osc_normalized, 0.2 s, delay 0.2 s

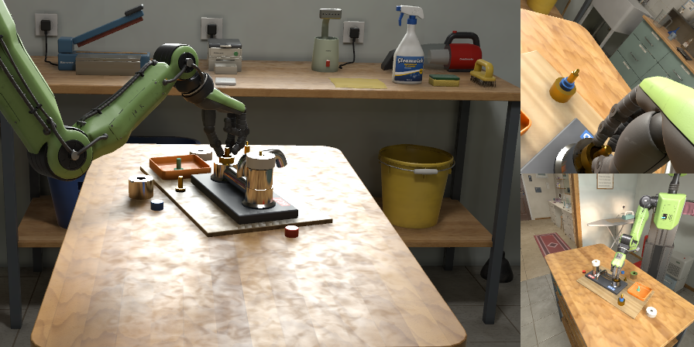R 596 -217 93, 8 -8 -99, 99 -9 9, 12, tips 15 33 124, 25 59 126, 6 62 125, -10 42 56. Base. Camera -503 -1512 547, 65 70 -28, 74 -67 4

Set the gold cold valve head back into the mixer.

[-0.002, 0.005, 0.030, 0.000, 0.000, 0.000, 0.40, -0.001, -0.040, 0.000, 0.003, 0.039, -0.001, 0.000, 0.033, 0.001, 0.000, 0.003, 0.006, 0.000, 0.000, 0.000]
